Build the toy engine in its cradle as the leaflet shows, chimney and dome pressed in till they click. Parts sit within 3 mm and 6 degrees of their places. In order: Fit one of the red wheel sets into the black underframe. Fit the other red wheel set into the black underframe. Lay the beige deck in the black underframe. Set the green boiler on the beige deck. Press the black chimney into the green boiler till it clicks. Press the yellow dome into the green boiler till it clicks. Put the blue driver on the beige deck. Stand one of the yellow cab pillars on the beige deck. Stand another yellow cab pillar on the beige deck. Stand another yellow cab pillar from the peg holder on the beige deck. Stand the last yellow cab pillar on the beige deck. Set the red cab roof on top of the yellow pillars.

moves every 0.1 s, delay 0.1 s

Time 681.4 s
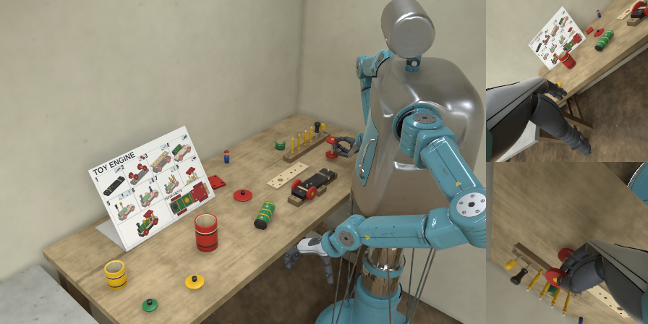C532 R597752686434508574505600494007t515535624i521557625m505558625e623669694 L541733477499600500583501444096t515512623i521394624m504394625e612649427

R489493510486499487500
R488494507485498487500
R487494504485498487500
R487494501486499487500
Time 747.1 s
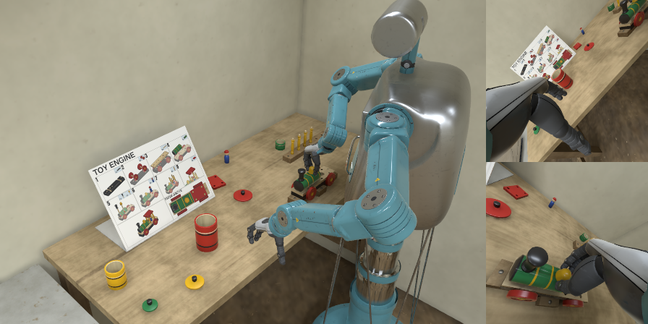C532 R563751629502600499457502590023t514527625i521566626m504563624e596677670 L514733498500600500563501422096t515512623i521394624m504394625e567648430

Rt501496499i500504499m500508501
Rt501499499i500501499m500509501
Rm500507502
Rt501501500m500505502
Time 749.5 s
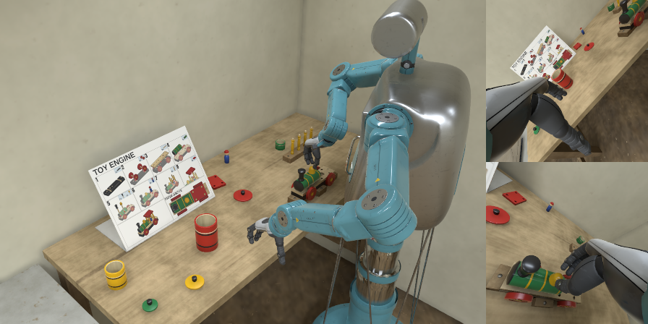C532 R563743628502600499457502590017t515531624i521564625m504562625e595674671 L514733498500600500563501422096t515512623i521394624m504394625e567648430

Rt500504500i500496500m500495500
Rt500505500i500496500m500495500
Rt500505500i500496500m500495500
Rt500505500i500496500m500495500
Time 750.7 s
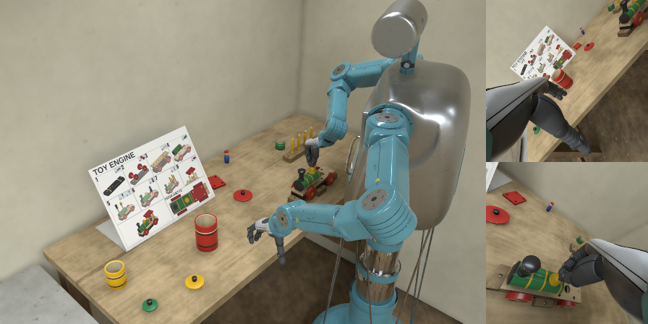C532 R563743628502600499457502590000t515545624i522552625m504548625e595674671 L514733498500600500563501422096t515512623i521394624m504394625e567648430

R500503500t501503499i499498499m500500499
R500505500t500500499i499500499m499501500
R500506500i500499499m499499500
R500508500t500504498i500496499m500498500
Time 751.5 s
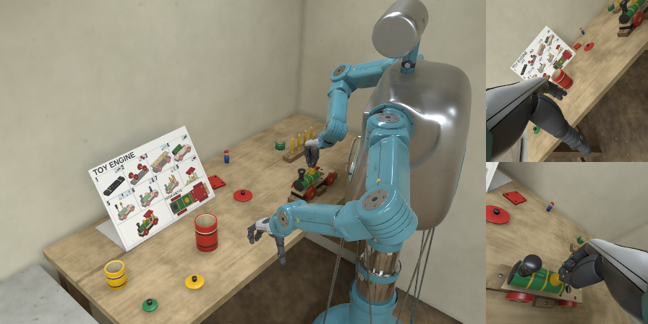C532 R563744628501600500457501590000t515544623i522554626m504549625e595675671 L514733498499600501563501422096t515512623i521394624m504394625e567648430

hold
R500514500
R500514500
hold
R500513500
R500506500t500499500i499501499m500503500
R500500500t500487501i500511501m500512501
R500498500t500482501i500513501m500516501e498497500
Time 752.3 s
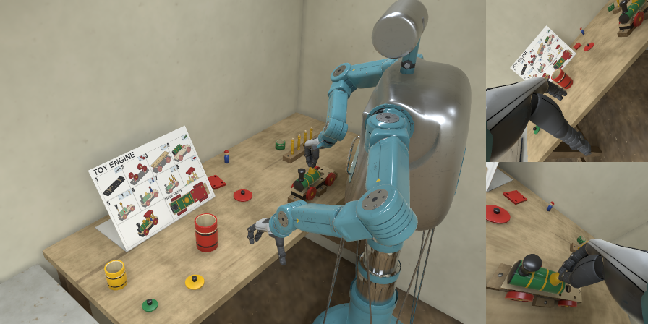C532 R563744628502600499457502590000t515542623i521557625m504553625e595675671 L514733498500600500563501422096t515512623i521394624m504394625e567649430

Rt500479501i500513500m500518501
Rt500488500m500511500
Rt500495500
Rm500501500
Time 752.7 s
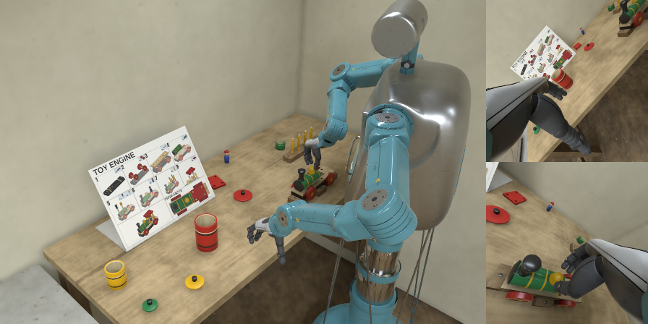C532 R563744628502600499457502590032t515523624i521570625m504570625e594674671 L514733498500600500563501422096t515512623i521394624m504394625e567648430

hold
R500504500
R500508501
R500510501
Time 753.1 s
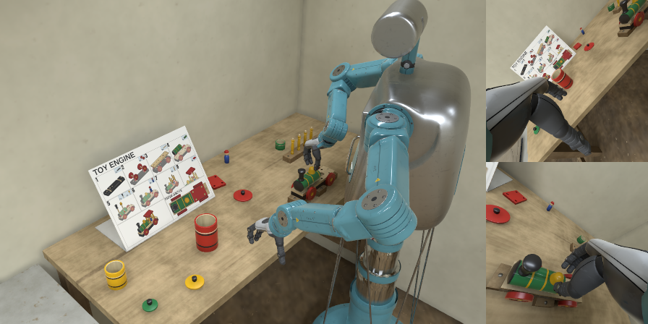C532 R563745628502600499457502590032t515523624i521570625m504570626e595675671 L514733498500600500563501422096t515512623i521394624m504394625e567648430

R500510501
R500510500
R501508500
R501506500
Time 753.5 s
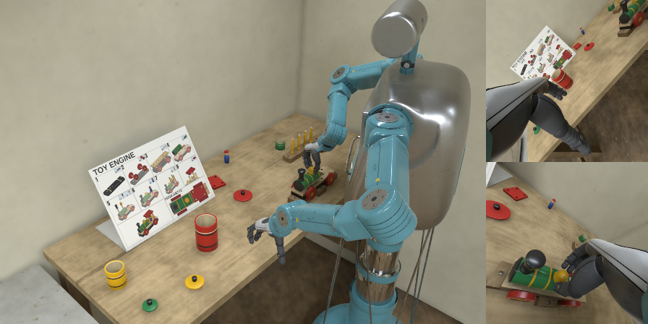C532 R563749628502600499457502590032t515523624i521570625m504570626e595677670 L514733498500600500563501422096t515512623i521394624m504394625e567648430

R500504500
hold
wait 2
Rt500506500i500495500m500494500
hold
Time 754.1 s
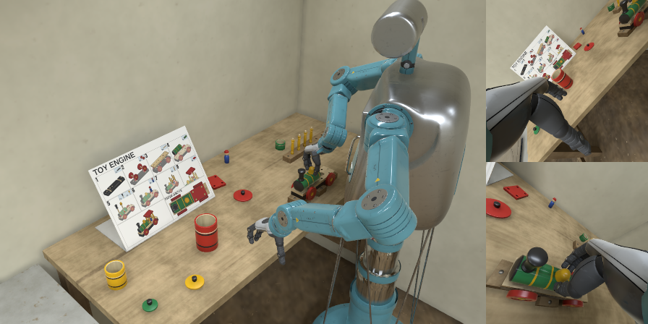C532 R563750628502600499457502590032t515523624i521570625m504570626e595677670 L514733498500600500563501422096t515512623i521394624m504394625e567648430

Rt500505500i500494500m500499500
Rt500505500i500495500
Rt500504499i500498499m500497499
Rt500507498i500496499m500495499
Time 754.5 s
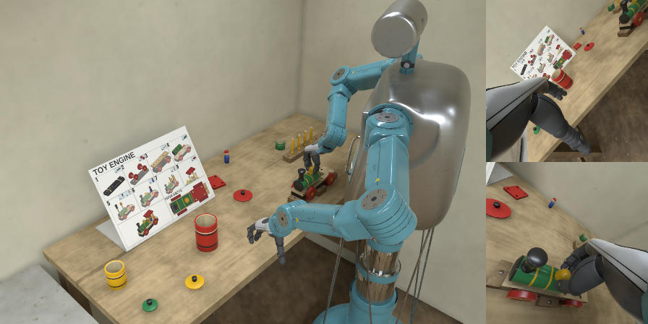C532 R563750628502600499457501590022t515529625i521564626m504567626e595677670 L514733498500600500563501422096t515512623i521394624m504394625e567648430

Rt500508498i500495498
Rt501510497i499493498m500496499
R500500501t501510497i499492498m500497499
Rt501511497i499492498m500497499
Rt501512497i500491497
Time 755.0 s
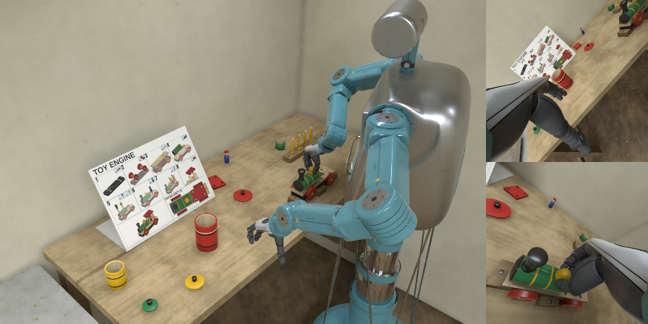C532 R563750628502600499457502590017t515530624i521563625m504561624e595677670 L514733498500600500563501422096t515512623i521394624m504394625e567648430

R500499501t501514496i500490497m500497499
R500498501t501515496
R500497500t501516495i499489497m500497499
Rt502517495i499488496m500496499
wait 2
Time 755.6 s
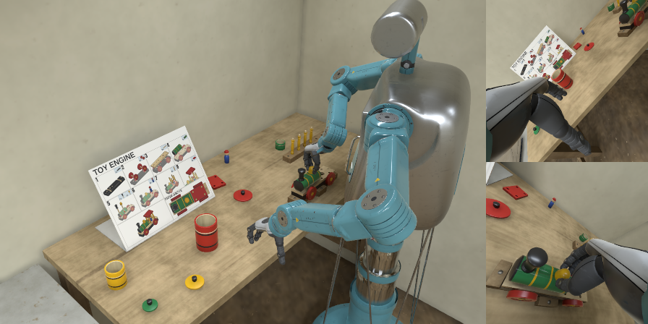C532 R563750629502600499457501590016t515531624i522563626m504561625e595677670 L514733498500600500563501422096t515512623i521394624m504394625e567648430

Rt502515495
Rt501514496i499489497
Rt501513496m501497499
Ri499490497
Rt501512497
R500500500t501506498i499495498m500498499
R500501500t500501500i501500500m499500500
R500502500t500499500i500501500m500501500
Rt500499500i500502500m500502500
Rt500499500i500502500m500503500
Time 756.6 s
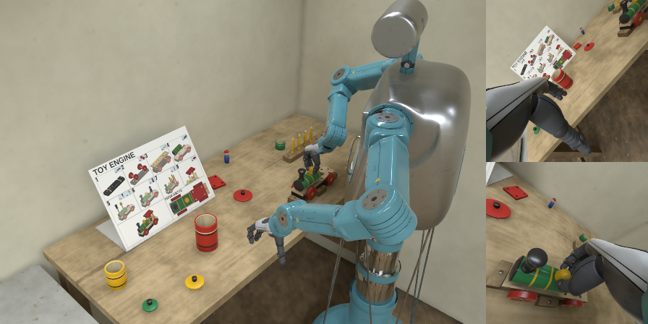C532 R563750629502600499457501590020t515529625i522565626m504562625e595677670 L514733498500600500563501422096t515512623i521394624m504394625e567648430

Rt500498500i500503500m500503500
Rt500493500i500506500m500507500
hold
Rt500497500i499503500m500505500
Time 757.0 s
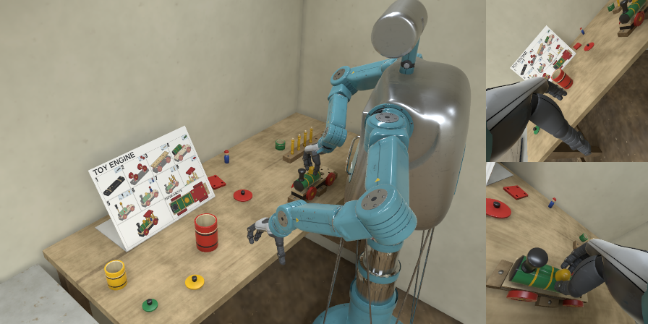C532 R563750629502600499457502590032t515523625i522570626m504569625e595677670 L514733498500600500563501422096t515512623i521394624m504394625e567648430

hold
hold
R500493500t500499500i500501500m500502500
R500485500e497491503
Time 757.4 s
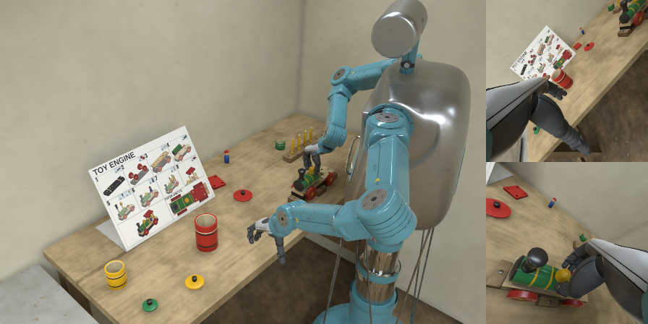C532 R563749628502600499457502590034t515523625i521571626m504571625e596677670 L514733498500600500563501422096t515512623i521394624m504394625e567648430

R500476500e497487505
R499473502e499485507
R494474513500498500500
R489479525500495500500
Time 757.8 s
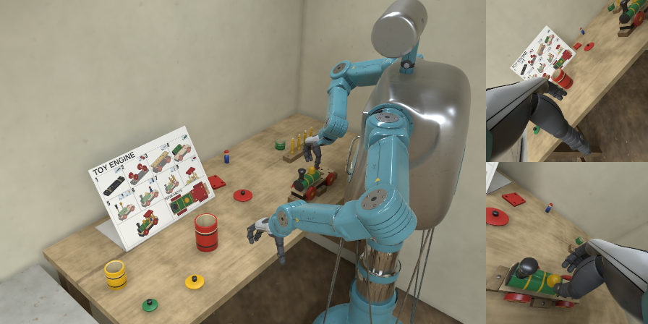C532 R562739631502600499456501590036t515522625i521572626m504573625e596670673 L514733498500600501563501422096t515512623i521394624m504394625e567648430

R485488538500493500500
R482496545500493500500
R481500549500493500500
R482501550500493501500e527481514
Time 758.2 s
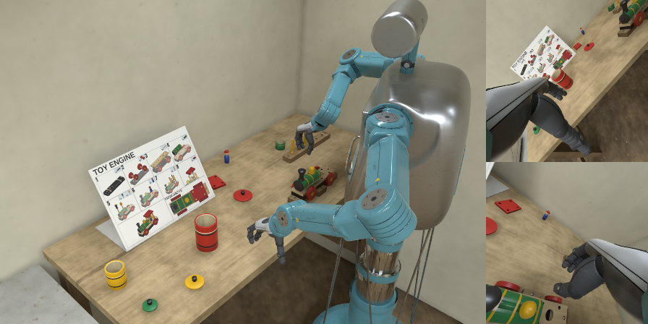C532 R555736648502600499447502585036t515522625i521572626m504573625e607661682 L514733498500600501563501422096t515512623i521394624m504394625e567648430

R483501550501494501500
R482501550501494501500
R483501550500494501500
R483501550500494501500
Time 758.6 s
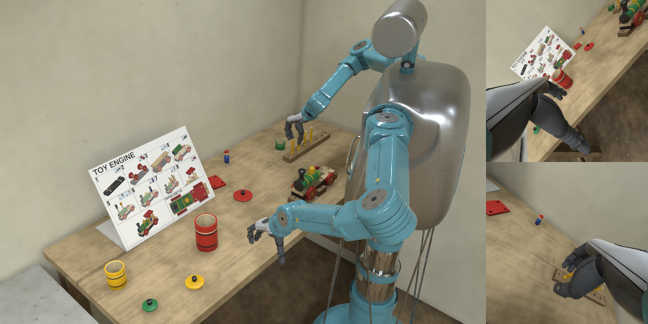C532 R547737669501600500439501579036t515522625i521572626m504573625e616655686 L514733498500600501563501422096t515512623i521394624m504394625e567648430

R484500550500494501500
R484500550500494501500e505493502
R484500550500495501500e501492501
R484500550500495500500
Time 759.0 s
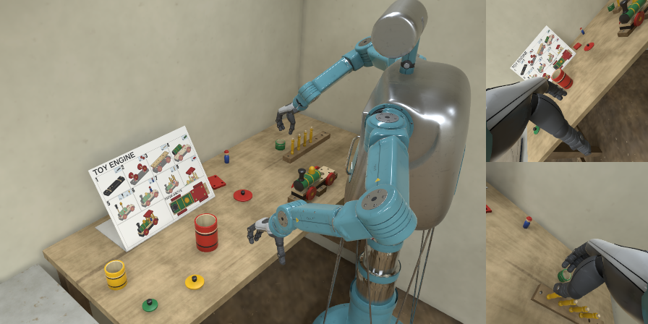C532 R541737688501600500433501575036t515522625i521572626m504573625e619653687 L514733498499600500563501422096t515512623i521394624m504394625e567648430

R485500550501494500500
R486501550501494501500
R488501545500495501500
R490501538500496501500
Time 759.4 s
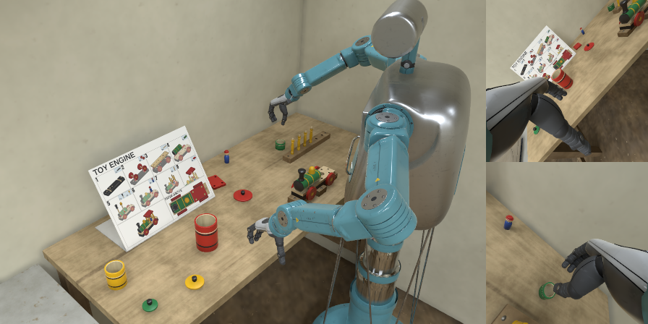C532 R534737711501600499427501568036t515522625i521572626m504573625e614653686 L514733498500600500563501422096t515512623i521394624m504394625e567648430

R493500527
R496500517501498500500
R497500509
R499500505
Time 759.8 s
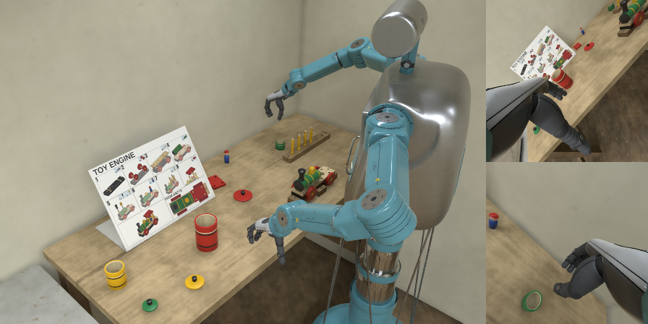C532 R531737720500600500425500566036t515522625i521572626m504573625e611654685 L514733498500600500563501422096t515512623i521394624m504394625e567648430

R499500502
hold
hold
hold
B502504504
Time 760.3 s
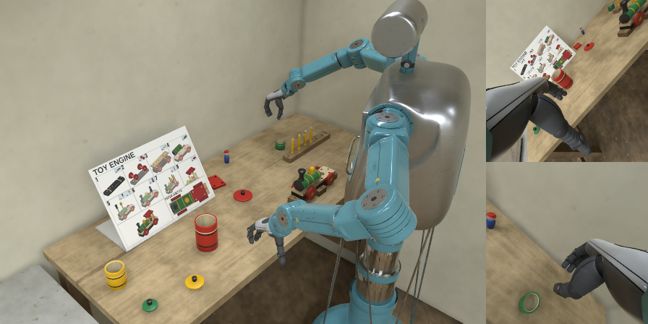C532 R531737720500600500425500566036t515522625i521572626m504573625e610654685 L514733498500600500563501422096t515512623i521394624m504394625e567648430

B506515514
R499500499 B511529526
B516541537
B518548542
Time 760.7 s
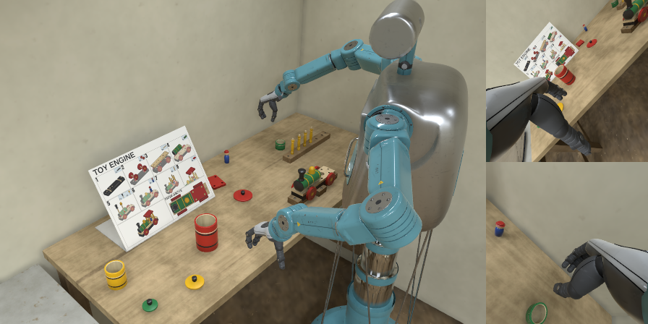C532 R516737709500600500421500562036t515522625i521572626m504573625e593654675 L511733486499600500567501426096t515512623i521394624m504394625e568648418

B518547542
B515540535
B511527524
B505512511
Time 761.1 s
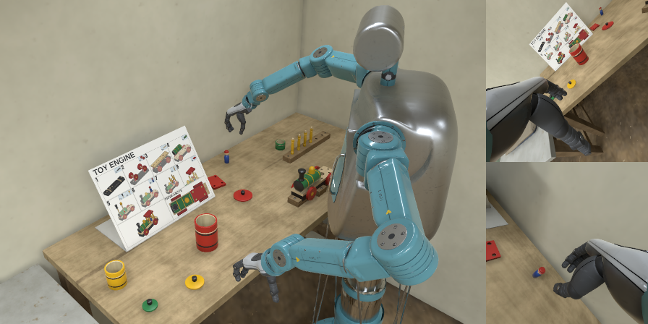C532 R484737680501600500415500552036t515522625i521572626m504573625e567654658 L505733458500600501575501434096t515512623i521394624m504394625e570648400

hold
hold
hold
hold
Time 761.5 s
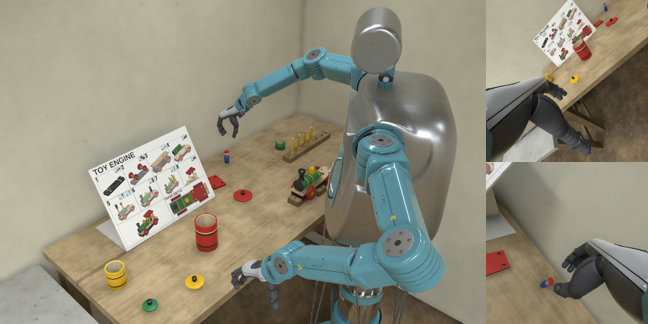C532 R482737679500600500414500551036t515522625i521572626m504573625e566654658 L506733457499600500576501435096t515512623i521394624m504394625e570648400

hold
hold
hold
R500502500e502507501 L500502500
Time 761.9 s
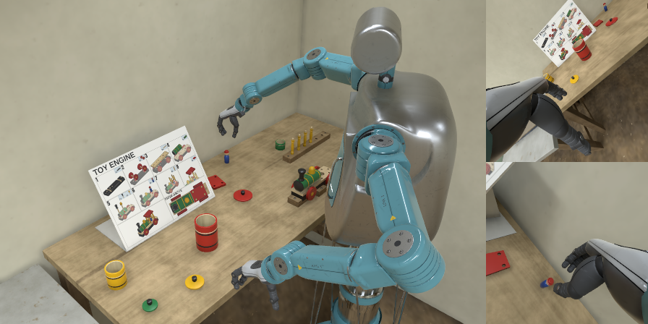C532 R482737679500600500414500551036t515522625i521572626m504573625e566654658 L505733457499600500576501435096t515512623i521394624m504394625e570648399

R499509499e507523502 L500509499e490496501
R500518500e511538503 L500517500e484497501
R501525501e511546502 L500524501e483505502
R500527501e508547499 L499526501e485511503
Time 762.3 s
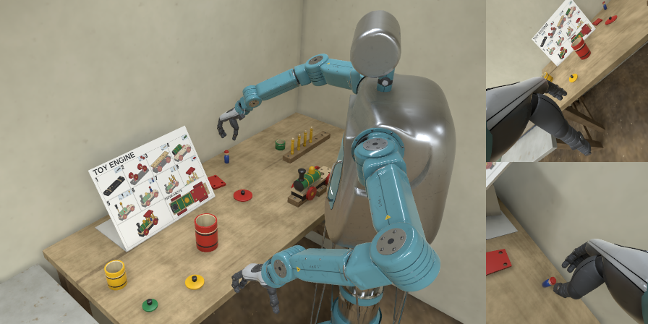C532 R482743678501600500414500551036t515522625i521572626m504573625e569668658 L505738457500600500576501435096t515512623i521394624m504394625e565649400

R500523500500500500500e506540499 L500524500e489512502
R500520500e505536499 L500521500e492513502
R499517500e505535499 L500517500e494511502
R499511500e506533500 L500511500e496506502
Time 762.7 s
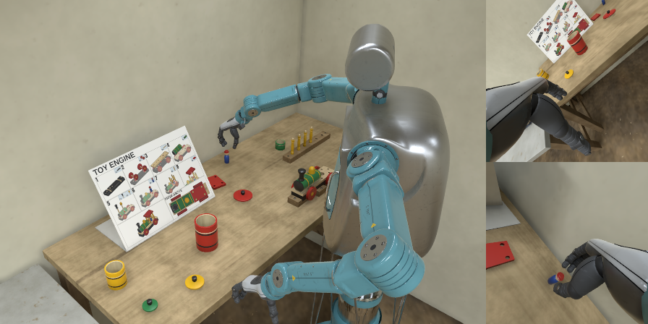C532 R482751678501600500414501551036t515522625i521572626m504573625e571681658 L505747457499600501576501435096t515512623i521394624m504394625e561653401

R500503500e505522500 Le497500501
hold
hold
hold
